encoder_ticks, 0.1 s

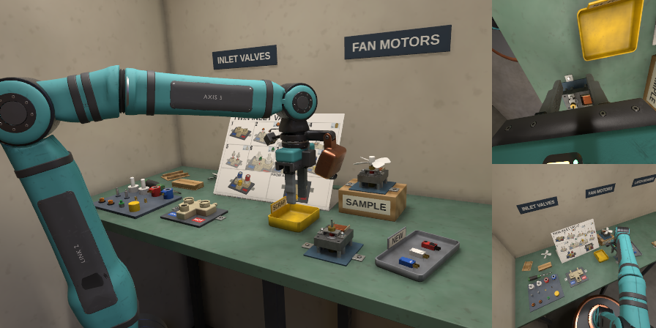R joints 32 -18 116 -1 83 53, 406 -220 113, -3 -1 -100, 100 10 -3, 44. Camera -300 -704 411, 72 65 -24, 66 -75 -7
2410,1847,3366,2034,2990,2650,44

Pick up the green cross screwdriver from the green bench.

2302,1823,3385,2037,3008,2763,44
